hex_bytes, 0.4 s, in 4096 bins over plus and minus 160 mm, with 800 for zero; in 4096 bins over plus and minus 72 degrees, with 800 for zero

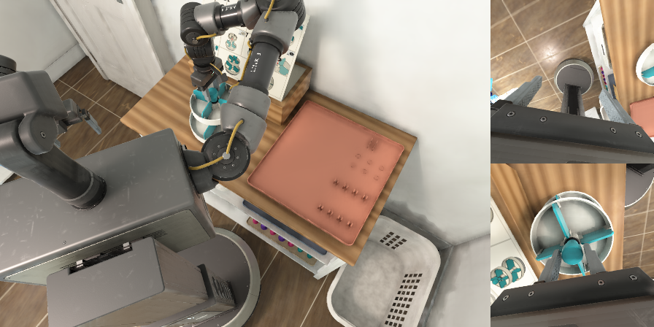R -164 794 686, 0 100 0, -56 0 -83, 43. L -531 692 455, 0 100 0, 94 0 35, 110. Base. Camera 1003, -5 89 45, 100 6 0

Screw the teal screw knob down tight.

8047F87B9800800800875800800800800800800000800800800
